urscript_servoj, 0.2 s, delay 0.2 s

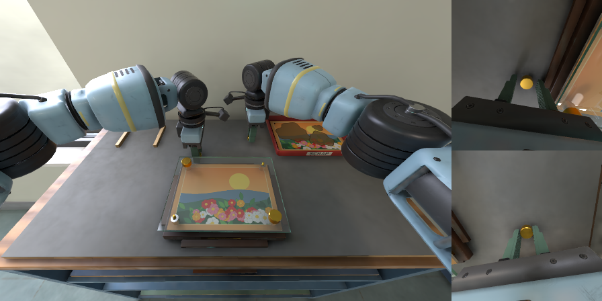R joints 125 5 -94 41 94 -90 -54, 676 -93 29, 0 -1 -100, 100 1 0, 25. L joints 127 19 -95 77 94 -89 -32, 587 90 27, 0 2 -100, -100 1 0, 40. Torso joints 331. Base. Head 0 44. Camera 220 0 396, 72 0 -69, 0 -100 0
servoj([2.1759, 0.0795, -1.6326, 0.7155, 1.6334, -1.5699, -0.9462]) # right
rq_move(197) # right
servoj([2.2088, 0.3279, -1.6552, 1.3496, 1.6460, -1.5460, -0.5630]) # left
rq_move(162) # left
set_torso([0.331])
set_base([0.000, 0.000, 0.0000])
set_head([-0.0012, 0.7682])

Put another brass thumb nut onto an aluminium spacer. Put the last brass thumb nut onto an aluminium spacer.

servoj([2.1773, 0.0796, -1.6318, 0.7155, 1.6337, -1.5715, -0.9461]) # right
rq_move(220) # right
servoj([2.2102, 0.3279, -1.6542, 1.3495, 1.6469, -1.5477, -0.5631]) # left
rq_move(220) # left
set_head([-0.0035, 0.7684])
